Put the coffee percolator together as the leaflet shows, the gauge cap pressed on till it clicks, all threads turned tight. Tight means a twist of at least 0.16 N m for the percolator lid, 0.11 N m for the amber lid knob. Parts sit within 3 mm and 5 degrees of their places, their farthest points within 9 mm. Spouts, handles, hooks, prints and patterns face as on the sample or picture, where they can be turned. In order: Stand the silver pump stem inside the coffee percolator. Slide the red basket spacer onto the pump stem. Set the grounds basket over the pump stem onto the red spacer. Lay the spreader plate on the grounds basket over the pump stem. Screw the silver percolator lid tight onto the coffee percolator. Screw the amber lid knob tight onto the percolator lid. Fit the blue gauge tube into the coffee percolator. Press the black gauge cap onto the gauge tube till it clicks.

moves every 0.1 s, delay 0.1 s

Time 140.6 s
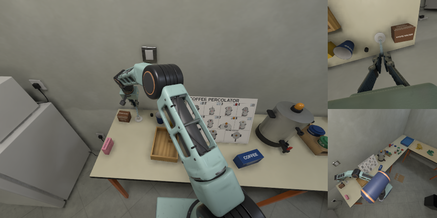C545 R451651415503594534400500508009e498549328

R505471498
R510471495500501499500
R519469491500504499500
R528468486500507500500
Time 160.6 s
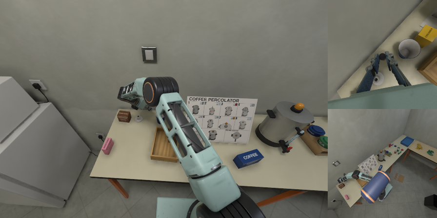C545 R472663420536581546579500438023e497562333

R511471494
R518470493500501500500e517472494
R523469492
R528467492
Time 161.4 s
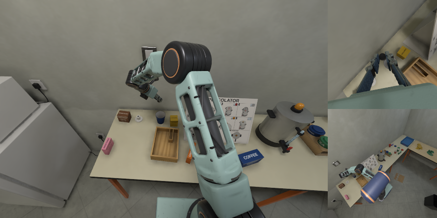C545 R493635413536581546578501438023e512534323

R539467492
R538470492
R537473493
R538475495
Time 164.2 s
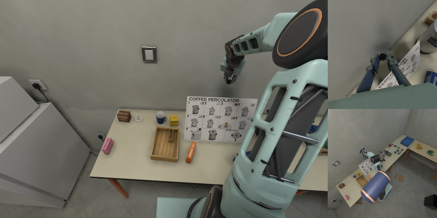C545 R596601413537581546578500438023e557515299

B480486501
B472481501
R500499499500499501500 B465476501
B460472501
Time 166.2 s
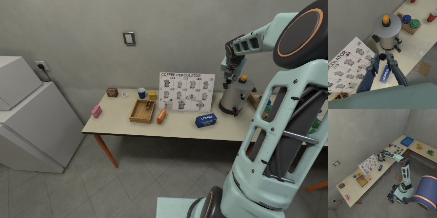C545 R596601413536581546579500438023e558515299

hold
R502501500
R513507499
R526513497
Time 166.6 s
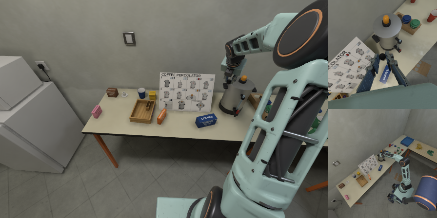C545 R597601413536581546579500438023e558515300

R537519495
R541522495
R539522496500501500500
R533520497
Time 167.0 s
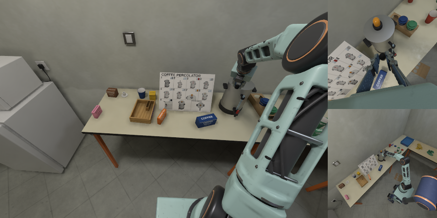C545 R613610411536581546579500438023e565519301

R528519497
R524519497
R519518498
R513516499
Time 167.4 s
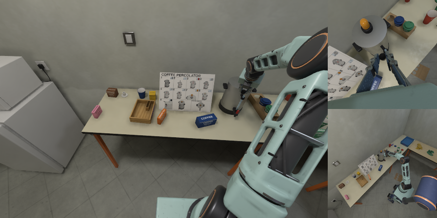C545 R625618410537581546578500438023e572524303

R506512500
R502509500
R500506500
R500503500
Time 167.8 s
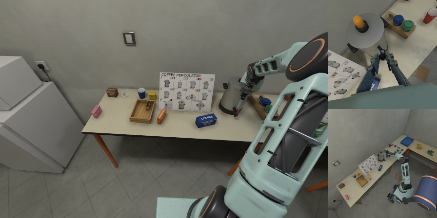C545 R628623410537581546578500438023e575527305

hold
hold
hold
R500501500
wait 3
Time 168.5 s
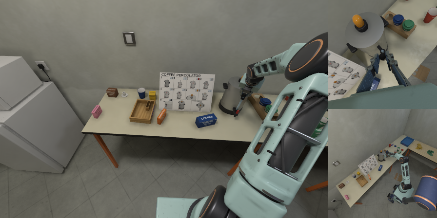C545 R628624410537581546578500438023e575527305

R506501506
R512503512
R512505513
R509506510501500500500
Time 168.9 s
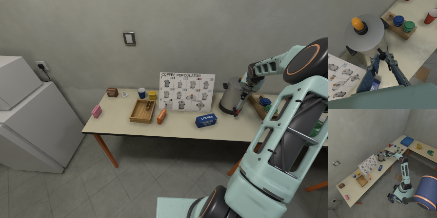C545 R631625413537581545578499438023e577530307

R504507506
R501509502
R499506501
R500502500
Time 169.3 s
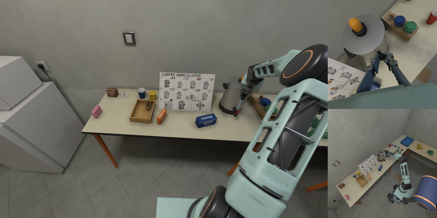C545 R633628415537581546578500438023e579534309

hold
hold
R500501500
R500503500
R500505500
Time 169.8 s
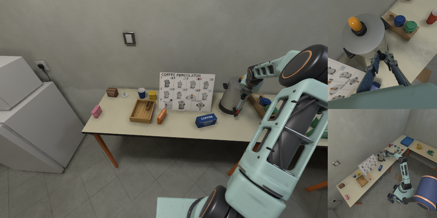C545 R633629415537581546578500438023e579534310

R500506500
R499506500
R500506499
R500509499
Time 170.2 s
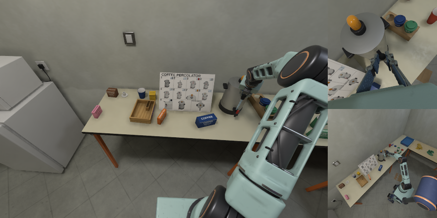C545 R633630416537580547578500438023e579534311

R499511499
R499513500
R499516500
R500517500
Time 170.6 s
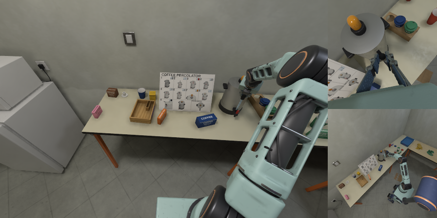C545 R633630416538580547578500438023e578534311

hold
hold
R500508499498501502517
R500500499
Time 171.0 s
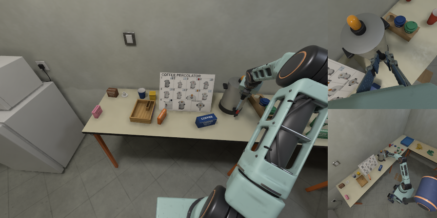C545 R633631416538579548578500438023e578534312

R499488498499500501500
R496479495
R495482493
R495486493499500500540
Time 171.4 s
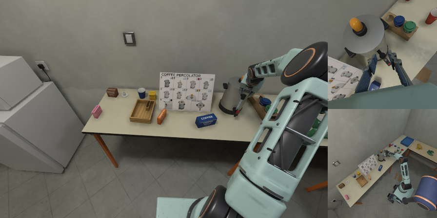C545 R632626414537581546578500437040e578532309

R493486491
R491487490
R490489488
R488489485
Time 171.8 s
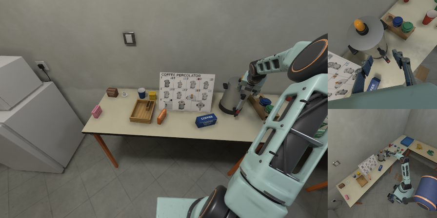C545 R628620410537581546578500437078e575527304

R484487479
R480485474
R480485474
R483488479
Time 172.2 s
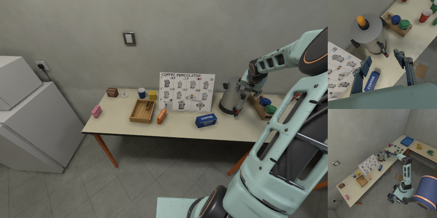C545 R621614400537581546578500437080e569518297

R491494488
hold
hold
R500500501
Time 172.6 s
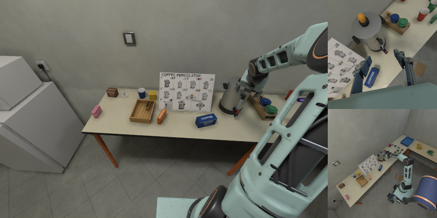C545 R617612395537581546578500437080e565513291

hold
hold
hold
hold
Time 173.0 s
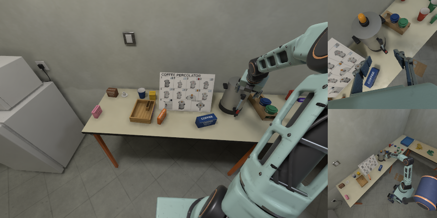C545 R617612396537581546578500437080e565514291

hold
hold
hold
hold
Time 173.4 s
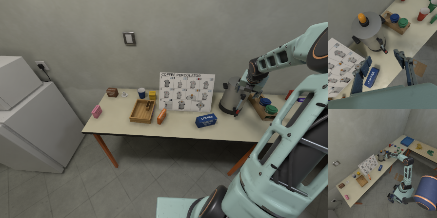C545 R617612396537581545578500437080e565514291

done
